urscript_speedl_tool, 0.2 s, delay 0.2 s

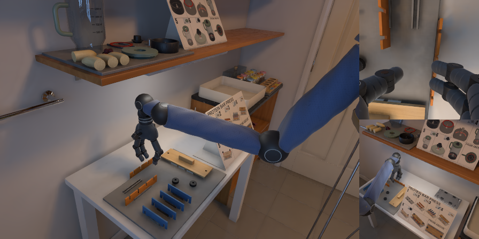R -98 649 862, 8 100 -6, -80 10 59, 42, tips 0 -37 177, 15 28 178, -15 28 178. Base. Camera 732, 3 46 89, 100 -6 0

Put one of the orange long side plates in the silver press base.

speedl(in_tool([0.000, 0.000, 0.000, 0.00, 0.00, 0.00]), a=5)
rq_move(201)
set_thumb([0.000, 0.023, 0.000])
set_index([0.000, 0.005, 0.002])
set_middle([0.000, 0.007, 0.002])
set_base([0.000, 0.000, 0.00])
